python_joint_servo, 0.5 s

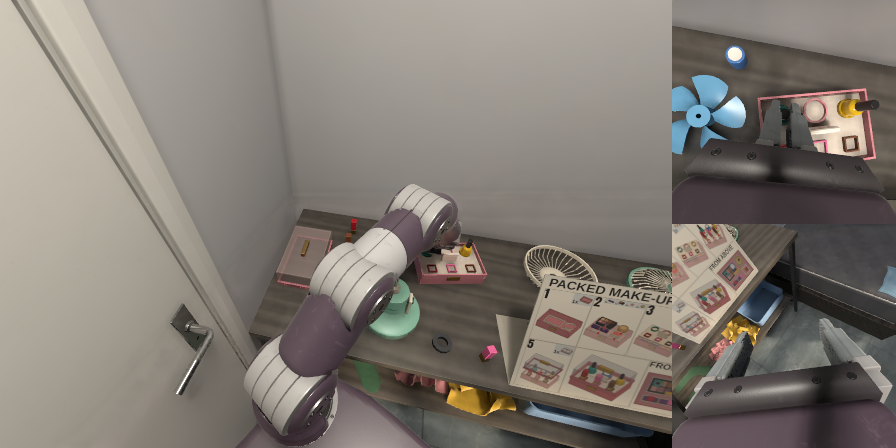R joints 93 -16 36 138 88 47 29, 212 -425 262, 71 -27 -65, -35 -94 0, 94. L joints -1 51 22 68 114 -17 89, 655 235 95, 51 26 -82, 45 -89 0, 13. Torso joints 732. Base. Head 42 46. Camera 2 53 809, 52 46 -72, 66 -75 0
right.servo_j([1.622, -0.279, 0.628, 2.411, 1.540, 0.816, 0.503])
right.gripper.move(0.094)
left.servo_j([-0.025, 0.887, 0.387, 1.193, 1.983, -0.305, 1.558])
left.gripper.move(0.013)
torso.move(0.732)
base.move(0.000, 0.000, 0.000)
head.move(0.726, 0.803)

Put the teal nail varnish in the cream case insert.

right.servo_j([1.620, -0.280, 0.629, 2.411, 1.541, 0.815, 0.504])
left.servo_j([-0.026, 0.884, 0.391, 1.193, 1.980, -0.305, 1.561])
left.gripper.move(0.026)
